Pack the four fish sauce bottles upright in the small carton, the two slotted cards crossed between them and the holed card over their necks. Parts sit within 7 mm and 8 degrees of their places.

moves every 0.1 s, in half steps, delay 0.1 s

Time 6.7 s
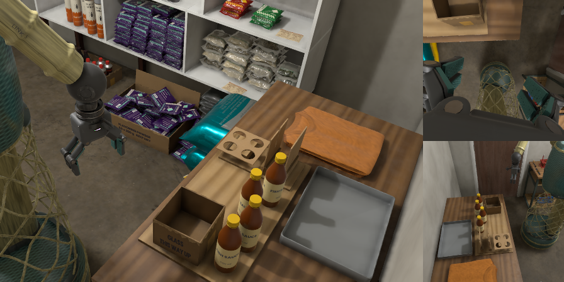C541 R441689447499600500423499436112e360543434

hold
B500500502
B500500509
B501500518
B501500526
R501500502 B501500534
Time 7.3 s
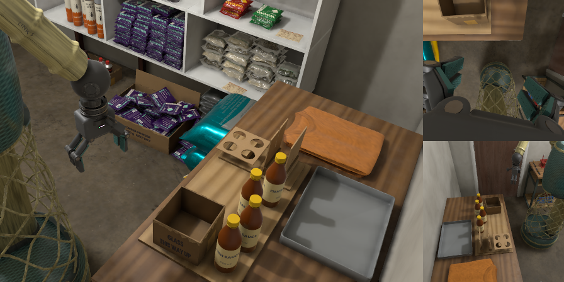C541 R444689452499600500426499432112e364543435

R501500502 B501500542
B501500550
R501500502 B501500557
B502500563
R500500503 B502500567
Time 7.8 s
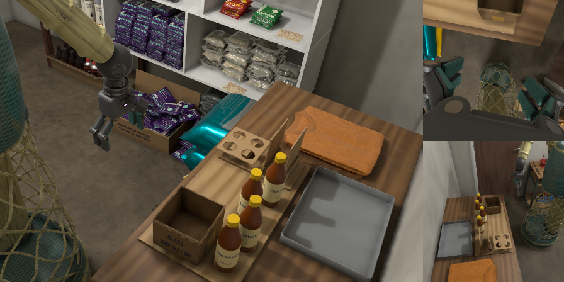C541 R454689477499600499441499419112e379543444

B502500572
B502500576
B502500578
B502500580
B502500580
